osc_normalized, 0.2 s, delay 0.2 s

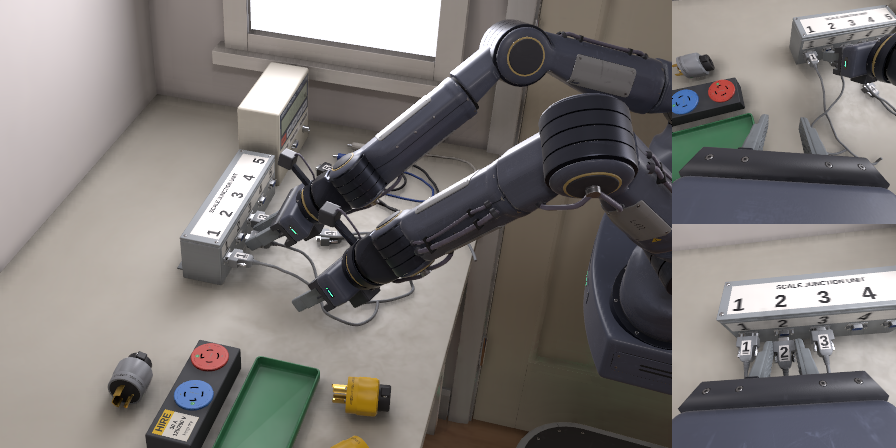R 716 121 54, 74 5 -67, 7 -100 0, 31. L 554 294 118, 64 -19 -74, -29 -96 0, 44. Camera 185 1308 1058, 25 -76 -60, -94 -33 3

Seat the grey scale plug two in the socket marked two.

[0.025, -0.004, -0.003, 0.000, 0.000, 0.000, 0.68, 0.000, 0.000, 0.000, 0.000, 0.000, 0.000, 0.20]
